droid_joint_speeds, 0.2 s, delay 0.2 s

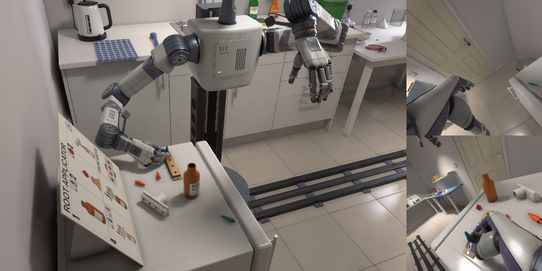R joints -26 46 30 103 116 -78 -9, 351 -353 875, -22 84 -50, 97 26 1, 3, tips 16 32 124, 16 58 126, 7 44 66, -10 42 59, -22 41 54. L joints 109 8 -71 68 67 -98 56, 625 -17 1226, 0 0 -100, -100 0 0, 96, tips 15 12 123, 21 -106 124, 4 -106 125, -13 -107 122, -28 -104 102. Torso joints 659. Base. Camera 1301 -581 1638, -76 30 -57, 35 94 3

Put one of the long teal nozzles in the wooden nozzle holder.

[0.00, 0.00, 0.00, 0.00, 0.00, 0.00, 0.00, 0.95, 0.000, -0.021, 0.005, 0.000, 0.020, 0.005, 0.000, 0.000, 0.000, 0.000, 0.000, 0.000, 0.000, 0.000, 0.000, 0.00, 0.00, 0.00, 0.00, 0.00, 0.00, 0.00, 0.00, 0.000, 0.000, 0.000, 0.000, 0.000, 0.000, 0.000, 0.000, 0.000, 0.000, 0.000, 0.000, 0.000, 0.000, 0.000, 0.000, 0.000, 0.000, 0.00]
